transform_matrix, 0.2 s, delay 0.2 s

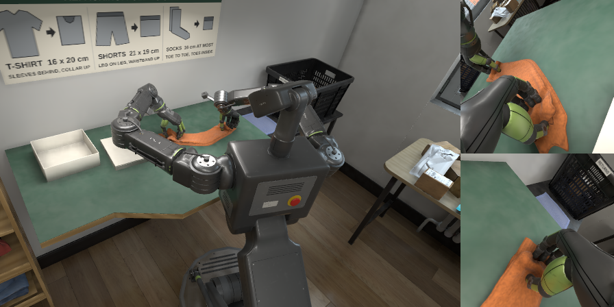R 564 -39 16, -1 1 -100, 63 -78 -1, 32, tips 15 25 124, 21 71 125, 4 73 125, -12 71 121, -27 72 110. L 513 232 17, 0 -1 -100, 28 96 -1, 35, tips 16 -25 123, 21 -75 125, 4 -74 125, -13 -71 122, -28 -73 109. Base. Camera -576 443 820, 71 -34 -61, -31 -94 16
right matrix: 0.779 0.628 -0.007 0.564 0.628 -0.778 0.012 -0.039 0.002 -0.014 -1.000 0.016; gripper: 0.032; thumb: 0.015 0.025 0.124; index: 0.021 0.071 0.125; middle: 0.004 0.073 0.125; ring: -0.012 0.071 0.121; little: -0.027 0.072 0.110
left matrix: -0.959 0.283 -0.001 0.513 0.283 0.959 -0.014 0.232 -0.003 -0.014 -1.000 0.017; gripper: 0.035; thumb: 0.016 -0.025 0.123; index: 0.021 -0.075 0.125; middle: 0.004 -0.074 0.125; ring: -0.013 -0.071 0.122; little: -0.028 -0.073 0.109
base: 0.000 0.000 0.000

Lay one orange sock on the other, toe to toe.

right matrix: 0.778 0.628 -0.009 0.566 0.628 -0.778 0.009 -0.041 -0.001 -0.013 -1.000 0.014; gripper: 0.030; middle: 0.004 0.071 0.125; ring: -0.012 0.067 0.121; little: -0.027 0.068 0.110
left matrix: -0.959 0.283 -0.002 0.514 0.283 0.959 -0.011 0.237 -0.001 -0.011 -1.000 0.014; gripper: 0.036; thumb: 0.015 -0.022 0.124; index: 0.021 -0.074 0.125; middle: 0.004 -0.072 0.125; ring: -0.013 -0.069 0.122; little: -0.028 -0.070 0.109
